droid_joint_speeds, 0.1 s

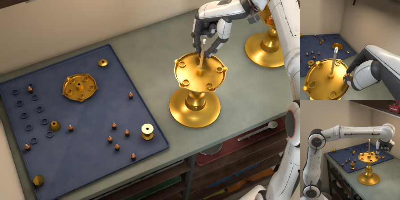R joints 36 5 88 13 97 -89, 545 -136 224, -7 28 -96, 91 41 5, 2, tips 22 49 177, 23 81 178, 9 64 89, -15 61 79, -31 60 72. Torso joints 283. Base. Camera -40 506 1182, 46 -34 -82, -60 -80 -1

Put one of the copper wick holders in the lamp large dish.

[-0.02, -0.02, 0.03, 0.01, -0.03, 0.02, 1.00, 0.000, 0.000, 0.000, 0.000, 0.000, 0.000, 0.000, 0.000, 0.000, 0.000, 0.000, 0.000, 0.000, 0.000, 0.000, 0.000, 0.000, 0.000, 0.00]
